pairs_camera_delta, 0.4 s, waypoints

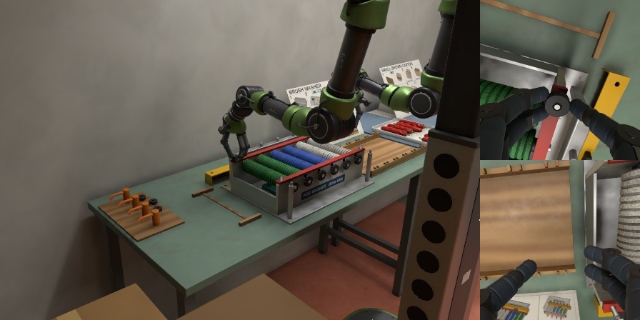R 446 -137 1763, 0 92 39, -76 26 -60, 53, tips 0 -35 145, 12 35 147, -12 35 147. L -19 -18 1551, 1 92 39, -78 -24 58, 21, tips 0 19 145, 12 -21 147, -12 -19 146. Base. Camera 719, 0 -92 -39

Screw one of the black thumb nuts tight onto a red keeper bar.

R: position x=+0 y=+0 z=+0 grip=+1 thumb thumb_x=+0 thumb_y=+0 thumb_z=+0 | L: position x=-1 y=+0 z=+0 rotation rx=+0.1 ry=+0.3 rz=+0.1 grip=+12 thumb thumb_x=+0 thumb_y=+6 thumb_z=+0 index index_x=+0 index_y=-3 index_z=+0 middle middle_x=+0 middle_y=-7 middle_z=+0 | base forward=+0 left=+0 turn_left=+0.0
